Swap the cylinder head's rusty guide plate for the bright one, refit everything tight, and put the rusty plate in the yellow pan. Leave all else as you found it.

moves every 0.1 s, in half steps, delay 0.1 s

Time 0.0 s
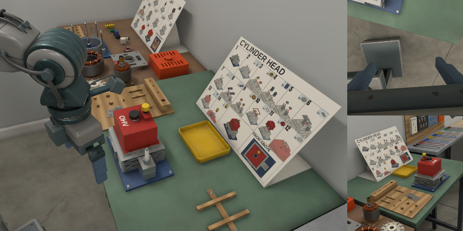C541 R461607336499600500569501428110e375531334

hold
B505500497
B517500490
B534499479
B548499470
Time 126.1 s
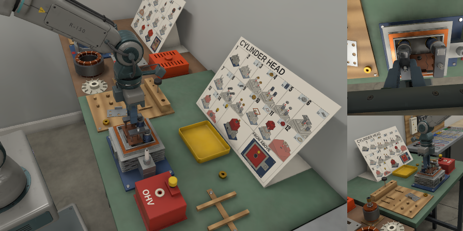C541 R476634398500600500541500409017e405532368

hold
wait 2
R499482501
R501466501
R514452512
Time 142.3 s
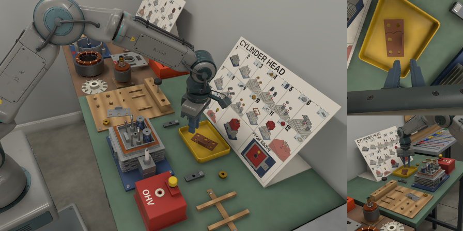C541 R519648407500600500453500412017e439555393

R405494551499470501500
R405494551500470500500
R405492551500472500500
R405492551500472500500
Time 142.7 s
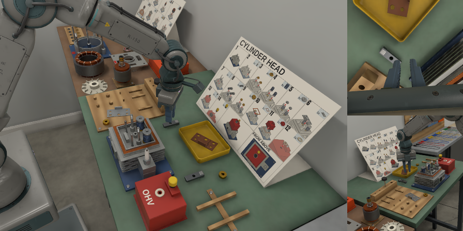C541 R500646417501600500472500404017e426546392

R406492552501472501500
R406494549500470503500
R406492549499470501500
R406492549500472500500
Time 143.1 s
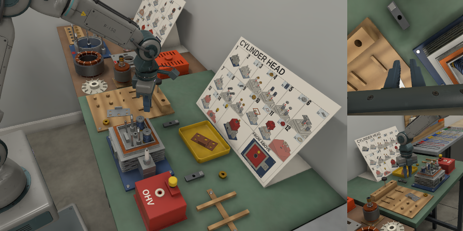C541 R481645427500600500492500400017e415541390

R406492552500472500500
R405492551500472500500
R415502547500474500500
R432518536501480501500
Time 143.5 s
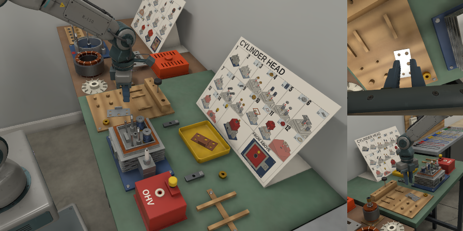C541 R462644437501600500512500401017e406537388

R458532523500486503500
R483534511
R497526503
hold
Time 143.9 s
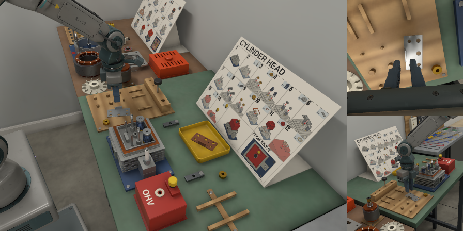C541 R457650440500600500518500402017e406538390

hold
hold
R501510499
R501524499
R500536497
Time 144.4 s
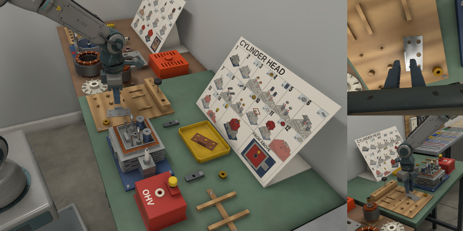C541 R457652440500600500518500402017e407539392

R500538500
R500534500e504510521
R500524500501502499500
R499512499
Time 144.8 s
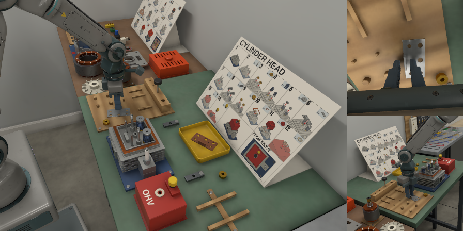C541 R457659440500600500518500402017e409541395

hold
hold
R500500500500500500483
hold
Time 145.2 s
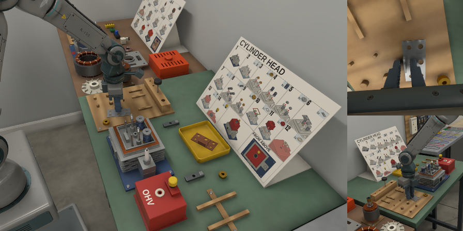C541 R457660440500600500517500401017e409541395

hold
hold
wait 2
R500482500
R501462499500498500500
